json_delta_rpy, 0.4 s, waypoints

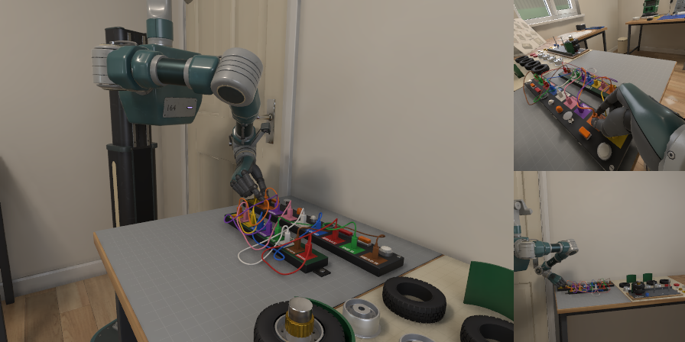R 408 10 42, 71 -7 -70, -5 -100 5, 0, tips 16 39 124, 16 58 126, 7 45 63, -10 43 56, -22 42 51. Base. Camera 810 -708 293, -50 84 -21, 86 52 3

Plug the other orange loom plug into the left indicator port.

{"arm": {"position": {"x": 0.6, "y": 1.3, "z": -7.5}, "rotation": {"roll": -0.2, "pitch": -0.1, "yaw": 0.2}, "thumb": {"thumb_x": 1.8, "thumb_y": 25.4, "thumb_z": -10.6}, "index": {"index_x": 5.0, "index_y": -27.0, "index_z": -12.0}, "middle": {"middle_x": 0.0, "middle_y": 0.0, "middle_z": -0.8}, "ring": {"ring_x": -0.5, "ring_y": -0.6, "ring_z": 0.1}, "little": {"little_x": 0.4, "little_y": 0.0, "little_z": 0.0}}, "base": {"forward": -0.1, "left": 0.0, "turn_left": 0.0}}
